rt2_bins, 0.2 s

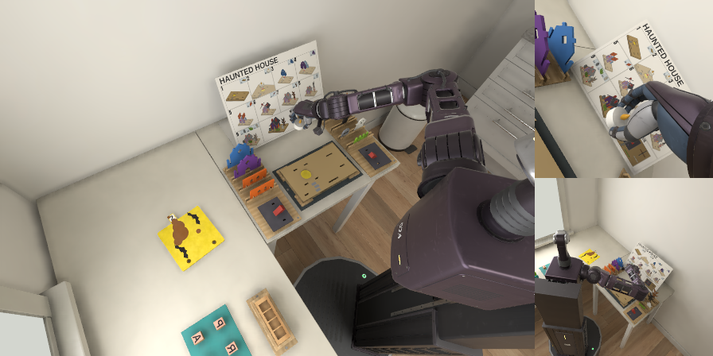R 392 -450 152, 6 -17 -98, 92 -38 13, 31, tips 13 16 105, 20 60 106, 5 60 105, -9 36 47, -18 35 43. Base. Camera 353 242 921, 10 -50 -86, -97 -25 3

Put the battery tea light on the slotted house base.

0 111 157 107 126 130 144 202 128 128 128 128 128 128 128 128 128 128 128 128 128 128 128 128 128 128
